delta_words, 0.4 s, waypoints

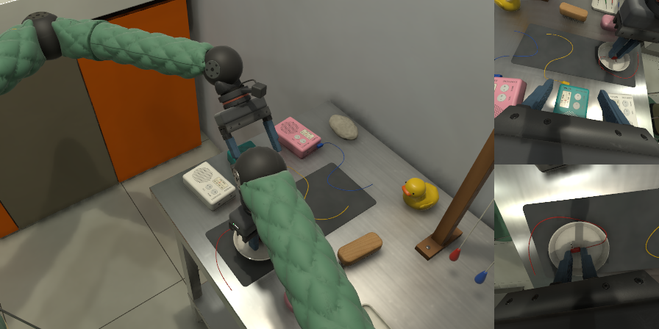R 24 749 474, 1 100 1, 75 -1 66, 17. L 27 699 661, 38 72 -58, -83 0 -55, 85. Camera 773, 0 74 67, 100 0 0

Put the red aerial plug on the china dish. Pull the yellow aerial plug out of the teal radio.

R down 1 tipaway 0 open 15 L right 0
